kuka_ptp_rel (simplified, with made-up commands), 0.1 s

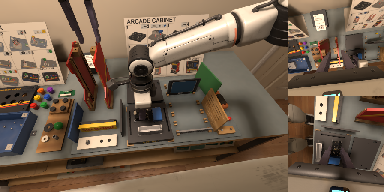R joints 98 17 -113 103 94 -68 -5, 401 -37 77, 0 0 -100, 100 -3 0, 38. L joints 115 12 -108 54 -63 95 37, 572 112 311, 0 -1 -100, -3 -100 1, 44. Torso joints 387. Base. Head -8 54. Camera 142 -10 546, 58 -8 -81, -14 -99 0

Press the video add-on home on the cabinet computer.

R: PTP_REL {A1 -0.12, A2 -0.64, A3 -0.41, A4 -0.08, A5 -0.68, A6 -0.03, A7 1.26}
R: GRIP(28.2)
